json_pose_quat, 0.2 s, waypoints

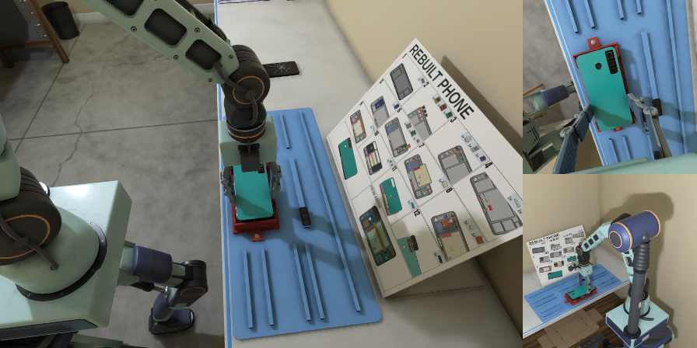R 375 119 51, 0 1 -100, 100 0 0, 75. Camera 369 -263 578, 4 63 -78, 99 -11 -3
{"arm": {"position": [0.375, 0.119, 0.051], "rotation": [0.003, -0.706, -0.708, -0.003], "gripper": 0.075}}

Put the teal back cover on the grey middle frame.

{"arm": {"position": [0.375, 0.119, 0.048], "gripper": 0.072}}
